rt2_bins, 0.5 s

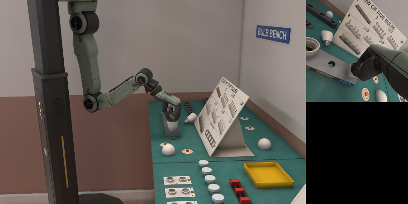R 374 -346 82, 4 -3 -100, 80 -60 5, 0, tips 20 46 147, 22 67 149, 8 54 77, -13 51 68. Base. Camera -460 -1529 593, 50 82 -28, 85 -53 -2

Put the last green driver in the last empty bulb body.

0 128 128 128 128 128 128 254 128 129 128 128 128 128 128 127 137 128 127 135 128 128 128
